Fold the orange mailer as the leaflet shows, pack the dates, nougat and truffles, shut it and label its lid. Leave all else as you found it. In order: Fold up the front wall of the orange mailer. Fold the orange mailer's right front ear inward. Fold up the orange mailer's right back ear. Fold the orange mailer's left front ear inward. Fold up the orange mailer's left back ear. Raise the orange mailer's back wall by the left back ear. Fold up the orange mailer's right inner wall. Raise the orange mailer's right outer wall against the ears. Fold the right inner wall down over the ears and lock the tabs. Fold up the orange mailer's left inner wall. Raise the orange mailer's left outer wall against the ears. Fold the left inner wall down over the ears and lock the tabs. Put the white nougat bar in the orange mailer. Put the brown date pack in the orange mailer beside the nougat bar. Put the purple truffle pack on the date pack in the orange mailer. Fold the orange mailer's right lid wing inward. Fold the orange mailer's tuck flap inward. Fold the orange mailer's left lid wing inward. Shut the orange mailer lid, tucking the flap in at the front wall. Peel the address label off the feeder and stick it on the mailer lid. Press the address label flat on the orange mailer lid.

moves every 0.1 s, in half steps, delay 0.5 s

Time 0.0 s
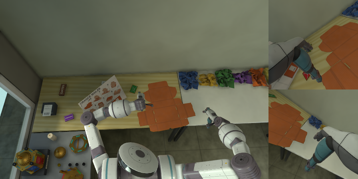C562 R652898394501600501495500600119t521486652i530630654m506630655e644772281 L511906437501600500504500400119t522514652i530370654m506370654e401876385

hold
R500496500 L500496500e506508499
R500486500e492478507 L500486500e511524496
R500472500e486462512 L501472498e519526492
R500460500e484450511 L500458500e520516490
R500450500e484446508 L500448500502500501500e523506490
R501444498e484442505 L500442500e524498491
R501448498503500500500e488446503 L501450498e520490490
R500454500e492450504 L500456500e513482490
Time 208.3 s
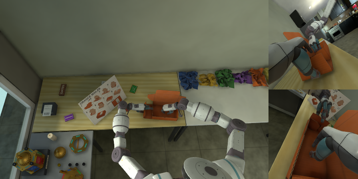C562 R572935425500600500404500527008t522538652i524579653m508554589e693864362 L525924426563577508423564496062t521500653i522389655m509446593e468884316

Rm500500499
hold
Ri499503501
L502504504
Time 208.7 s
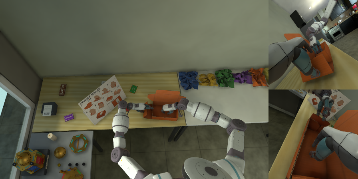C562 R572935425500600500404500527008t522538652i524579653m508554589e693864362 L526922426564577508423564496059t522497653i522389655m509446593e468884316

L508494503
L513484502
L518478503t500498501
L518480503
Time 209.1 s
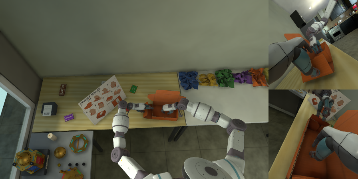C562 R572935425500600500404500527008t522538652i524579653m508554588e693864362 L526922426564577508423564496056t522494653i522389655m509446593e468884316

L520482503t500499501
L522482501t499500500
L524484501
L523486502
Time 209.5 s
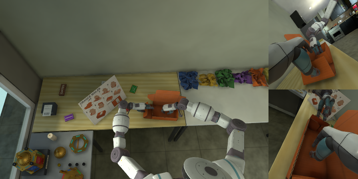C562 R572935425500600500404500527008t522538652i524579653m508554588e693864362 L528919425564577508423564496055t522493653i522389655m509446593e467884315

L526488502
L526488502t501500500
L516494502t501500499
L505500504
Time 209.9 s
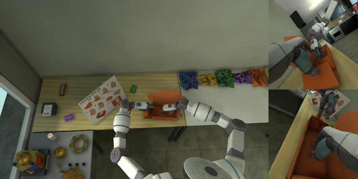C562 R572935425500600500404500527008t522538652i524579653m508554588e693864362 L532914425564577508423564496056t521494654i522389655m509446593e467884315

L499504504t500501500
Rm500500501
hold
hold
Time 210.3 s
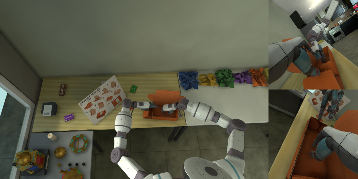C562 R572935425500600500404500527008t522538652i524579653m508554588e693864362 L537911425564577508423564496056t521494654i522389655m509446593e467885315

hold
L499506504
hold
hold
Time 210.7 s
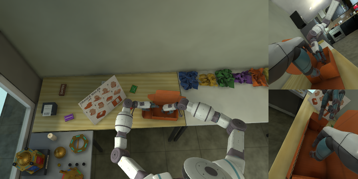C562 R572935425500600500404500527008t522538652i524579653m508554589e693864362 L538911425564576508424564495057t521495653i522389655m509446593e467885315

hold
L489496504500500507500t500498500i500502500e483484502
L478488506499500514500t500494500i500505500
L471484509497500518500t500491500i500508500
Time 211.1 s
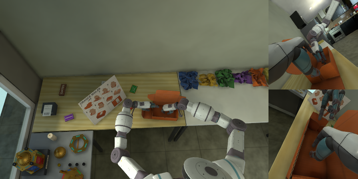C562 R572935425500600500404500527008t522538652i524579653m508554589e693864362 L538911425564576508424564496057t521495653i522389655m509446593e468885315

L468492509497500518500t500495500i500503500
L464502508498500516500t500494500i500507500m500500498
L461508509498498516500t500501500i500501500m499500500
L457512508498498516500t500498500i500504500m500500501
L457512508498500516500t500496500i500504500m500500501
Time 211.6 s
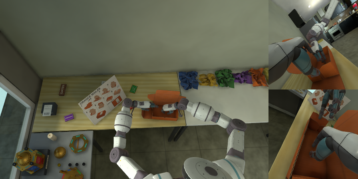C562 R572935425500600500404500527008t522538652i524579653m508554589e693864362 L535909425559580508420559495052t522492653i522393655m509446593e464881315

L462512507499500514500t500492500i500505500
L470514507498500513500t500491500i500505500
L475516506498500513500t500496500i500505500e489482504
L480518507499500512500t500497500i500505500e489484504
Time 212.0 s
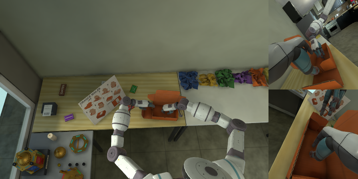C562 R572935425500600500404500527008t522538652i524579653m508554589e693864362 L527909426549587507413549494045t522487654i522398655m508446592e460876316

L484518505499500512500t500496499i500506499m500500499e493488502
L488520503497500510500t501487498i502513498m500501496
L491518506498500509500t500499500i500503500m500500501
L495522504498500509500t499499501i500502501m500500501
